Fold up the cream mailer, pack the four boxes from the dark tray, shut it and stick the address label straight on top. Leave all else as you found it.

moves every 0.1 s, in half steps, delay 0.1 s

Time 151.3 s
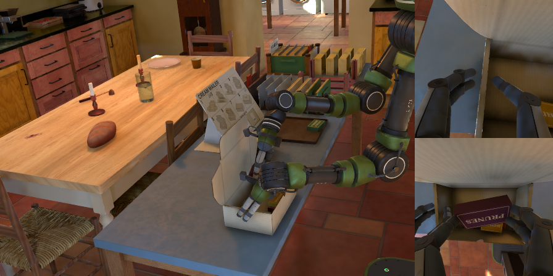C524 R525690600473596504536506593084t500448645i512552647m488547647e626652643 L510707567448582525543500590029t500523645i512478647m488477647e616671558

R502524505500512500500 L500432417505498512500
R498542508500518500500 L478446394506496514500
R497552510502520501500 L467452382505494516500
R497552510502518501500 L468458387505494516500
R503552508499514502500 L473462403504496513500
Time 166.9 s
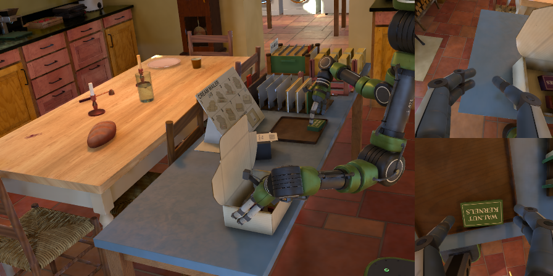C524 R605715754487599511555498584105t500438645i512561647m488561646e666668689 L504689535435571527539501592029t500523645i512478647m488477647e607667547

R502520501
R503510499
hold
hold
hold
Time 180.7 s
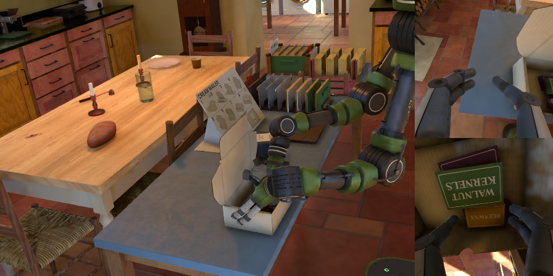C524 R538717597500600500551500586087t500447646i512551646m488550647e628654643 L504689535435571527539501592029t500523645i512478647m488477647e607667547

Ri500495500m500495500
Rt500505500i500495500m500495500
Rt500505500i500495500m500495500
Rt500505500i500495500m500495500
Rt500505500i500495500m500495500
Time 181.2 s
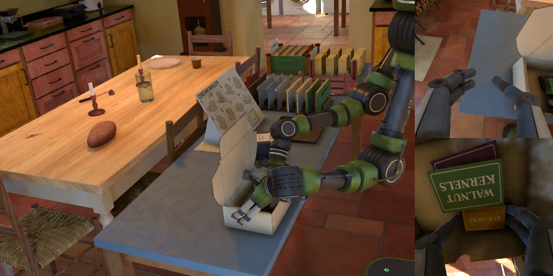C524 R538719598500600500551500586072t500454646i512544646m488543647e629654643 L504689535435571527539501592029t500523645i512478647m488477647e607667547

Rt500500499i500495500m500499500
Rt500502500i500498500m500498500
Rt500507500i500496500m500496500
Rt500511499i500494499m500493499
Rt500511499i500493499m500492499
Rt500511499i500491499m500491499
hold
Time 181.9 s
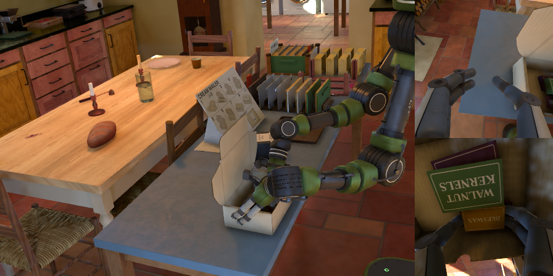C524 R538719598500600500551500586068t500457645i512542646m488541646e629654643 L504689535435571527539501592029t500523645i512478647m488477647e607667547

R502498501
R496498503500496500500
R490498506500492500500
R485496508500488500500
R485496508500488500500
R491496504
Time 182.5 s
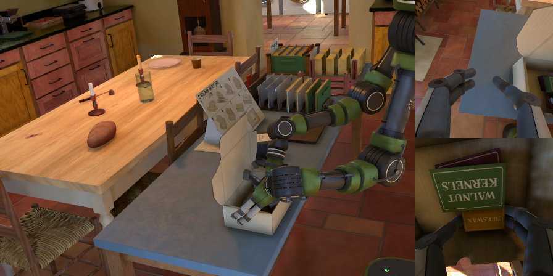C524 R536718599500600500546500589068t500457645i512542646m488541646e625652643 L504689535435571527539501592029t500523645i512478647m488477647e607667547

R496496503499496502500
hold
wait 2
Rt500505500i500495500m500495500
R502492501t500501500i500499500m500499500
R502468501t500498500i500502500m500502500
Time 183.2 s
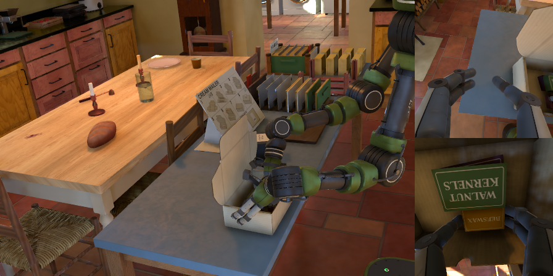C524 R535718599499600500545500590068t500456645i512542646m488542647e625651643 L504689535435571527539501592029t500523645i512478647m488477647e607667547

R504438502t500497500i500503500m500503500
R510410512501500503500t500497500i500504500m500504500
R518398530503500506500t500494500i500506500m500507500 L504498505
R538416567507500513500t500495500 L513498523500502500500
R557444604510500519500 L525498547499504497500
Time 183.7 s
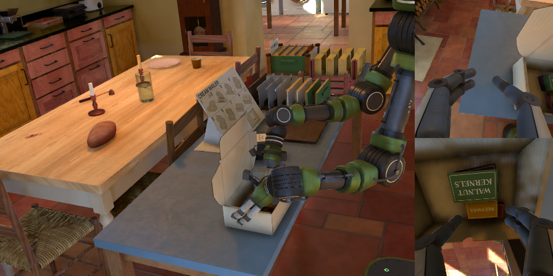C524 R537703602497600501544501590080t500451645i512548646m488548647e630656645 L504689536435571527539501592029t500523645i512478647m488477647e607668547

R571466629513500523500m500501500 L538496574500506496500
R575472638514500525500 L546496594501506494500
R575476638516500526500 L549498602503506495500
R574478635515500528500 L550498604504508493500
R572478632514500525500 L551500603504508493500
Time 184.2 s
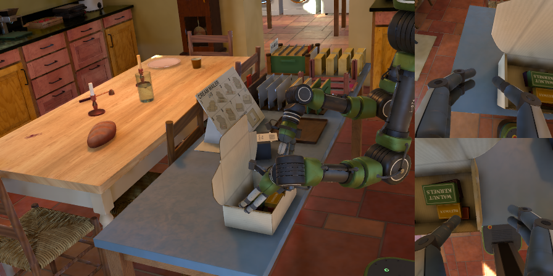C524 R551695629478597510544501590084t500449645i512549646m488550647e654669657 L512689553439573530543499590029t500523645i512478647m488477647e616671555

R569478628514500525500 L552498604504508493500
R567478627514500525500 L552500604503508495500
R566480624514502525500 L551498603503508495500
R560482610511502522500 L545498591503508495500
R550484591511500517500 L538498576503506495500
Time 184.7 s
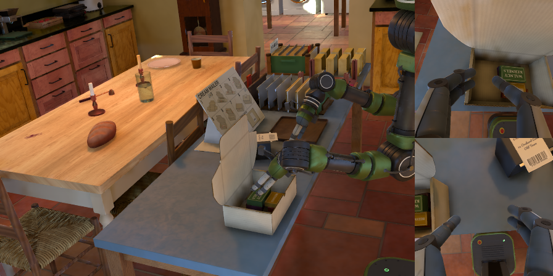C524 R565690657460590519544501590084t500449645i512549646m488550647e677673662 L523689575444576534548495588029t500523645i512478647m488477647e627673561

R531490557508500511500 L525500547
L511500522
hold
hold
hold
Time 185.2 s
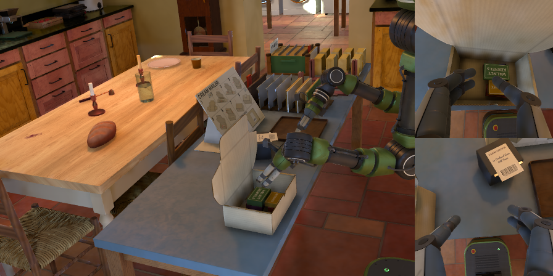C524 R570689666455586522544500590084t500449645i512549646m488550647e682673662 L527689583447576536549493587029t500523645i512478647m488477647e630673562

hold
hold
B500503500
B500510500
B499521500
R500498496 L500500496 B498533500
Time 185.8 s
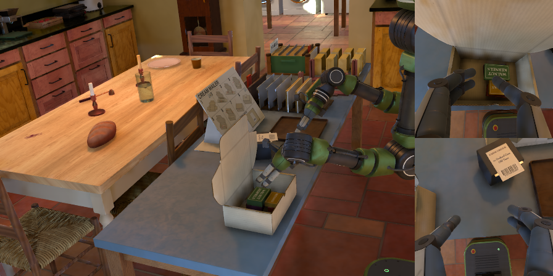C524 R569689665455586522544501590084t500449645i512549646m488550647e681673658 L526689582446576536549494587029t500523645i512478647m488477647e628673558

B498543499
B498551499
B498557500
B497561500
B497563500
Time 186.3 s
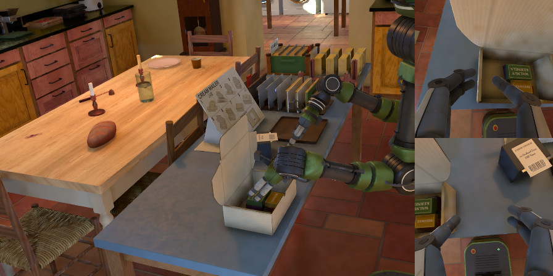C524 R558689640455586522545500590084t500449645i512549646m488550647e670673633 L516689557447576536549493587029t500523645i512478647m488477647e617673532

B497563500
B498560500
B498556500
B498551500
B498543500
